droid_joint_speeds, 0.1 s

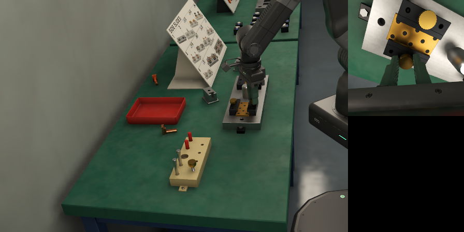R joints 22 27 114 0 40 167, 352 -187 75, 0 0 -100, -15 -99 0, 24. Torso joints 472. Base. Camera 1015 976 830, -26 -82 -51, -91 38 -15

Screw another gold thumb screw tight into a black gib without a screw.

[0.00, 0.00, 0.00, 0.00, 0.00, 0.00, 0.65, 0.000, 0.000, 0.000, 0.00]
